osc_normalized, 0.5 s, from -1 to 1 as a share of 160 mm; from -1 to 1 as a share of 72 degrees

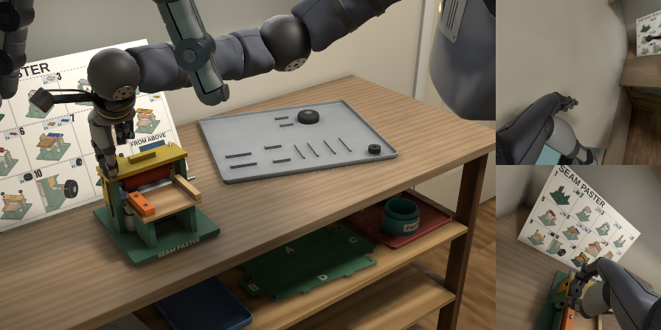R 637 -86 152, 0 0 -100, 50 -87 0, 21, tips 15 28 124, 24 63 125, 6 64 126, -10 43 56, -22 42 51. L 397 464 514, 0 0 -100, -100 0 0, 96, tips 15 12 123, 21 -106 124, 4 -106 125, -13 -107 122, -28 -104 102. Base. Camera 282 738 619, 12 -87 -48, -99 -12 -4

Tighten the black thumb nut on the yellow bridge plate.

[0.004, 0.000, -0.002, 0.000, 0.003, 0.652, 0.39, -0.003, -0.045, 0.004, 0.002, 0.032, 0.005, 0.000, 0.036, 0.007, 0.000, 0.000, 0.000, 0.000, 0.000, 0.000, 0.000, 0.000, 0.000, 0.000, 0.000, 0.000, -1.00, 0.000, 0.000, 0.000, 0.000, 0.000, 0.000, 0.000, 0.000, 0.000, 0.000, 0.000, 0.000, 0.000, 0.000, 0.000, 0.000, 0.000, 0.000]
